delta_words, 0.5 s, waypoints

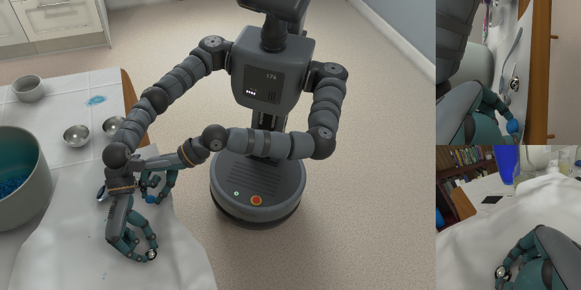R -159 726 299, 60 70 -38, -54 1 -84, 9, tips 15 29 124, 16 62 125, 6 44 68, -10 41 61, -21 40 55. L -165 722 438, -33 74 -59, 92 10 -38, 9, tips 15 -30 125, 15 -65 126, 7 -43 69, -10 -41 61, -22 -40 55. Camera 741, 0 77 64, 100 0 0

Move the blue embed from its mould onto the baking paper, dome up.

R right 0 tipaway 0 close 9t500503500i500497499m500500501r500499501l501500501 L down 8 tipaway 0 close 9t501494499i501505499m500500501r500500500l500500500
